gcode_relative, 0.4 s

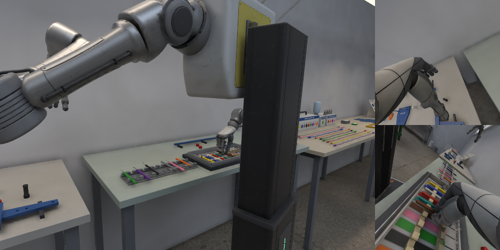R 278 -405 885, 0 8 -100, 27 96 8, 0, tips 17 39 134, 17 61 136, 7 47 73, -11 45 64. L 501 336 1174, 0 0 -100, -100 0 0, 104, tips 9 10 133, 25 -112 135, 6 -113 135, -11 -113 131. Base. Camera -341 658 1261, 63 -75 -18, -77 -64 2

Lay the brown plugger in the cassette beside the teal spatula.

T1 G91 G1 X-0.6 Y0.5 Z-6.5 A-0.2 B-0.5 C-0.6 S0.0
T1 M100 (thumb) -0.9 -6.9 2.1
T1 M100 (index) -0.8 5.4 1.9
T1 M100 (middle) 0.0 0.1 -1.2
